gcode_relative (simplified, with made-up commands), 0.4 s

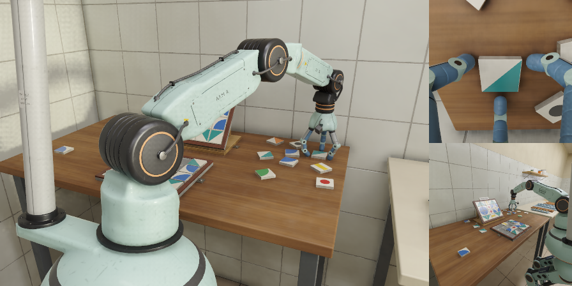R 609 -262 15, 2 0 -100, 53 85 1, 67, tips 0 -42 147, 36 21 146, -36 20 147. Base. Camera -494 -351 471, 85 38 -37, 40 -92 -1

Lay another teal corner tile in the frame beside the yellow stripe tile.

G91 G1 X0.0 Y-0.2 Z-0.8 A0.0 B0.0 C0.0 S45.1
M100 (thumb) 0.0 12.5 -0.2
M100 (index) -9.6 -5.9 0.6
M100 (middle) 10.2 -6.1 0.0
